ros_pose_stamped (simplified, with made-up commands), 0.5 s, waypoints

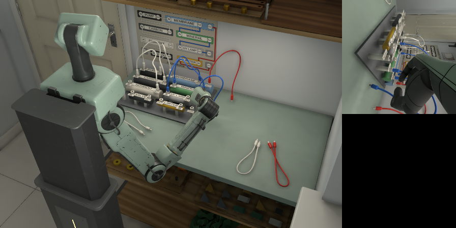R 662 -153 123, 80 -18 -57, 28 96 10, 8, tips 22 37 128, 24 76 130, 8 52 88, -13 49 79. Base. Camera -666 -654 1249, 67 36 -65, 44 -90 -4
pose: {position: {x: 0.6616, y: -0.1528, z: 0.1232}, orientation: {x: 0.147, y: 0.875, z: -0.023, w: 0.461}}
gripper: {position: 0.0083}
thumb: {thumb_x: 0.0225, thumb_y: 0.0366, thumb_z: 0.1277}
index: {index_x: 0.0237, index_y: 0.0756, index_z: 0.1295}
middle: {middle_x: 0.0080, middle_y: 0.0524, middle_z: 0.0883}
ring: {ring_x: -0.0133, ring_y: 0.0488, ring_z: 0.0786}
base: {forward: 0.0000, left: 0.0000, turn_left: 0.000}

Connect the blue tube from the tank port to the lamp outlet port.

pose: {position: {x: 0.6956, y: -0.1601, z: 0.0555}, orientation: {x: -0.102, y: 0.805, z: 0.074, w: 0.579}}
gripper: {position: 0.0102}
thumb: {thumb_x: 0.0225, thumb_y: 0.0356, thumb_z: 0.1287}
index: {index_x: 0.0237, index_y: 0.0776, index_z: 0.1305}
middle: {middle_x: 0.0080, middle_y: 0.0524, middle_z: 0.0893}
ring: {ring_x: -0.0133, ring_y: 0.0488, ring_z: 0.0796}
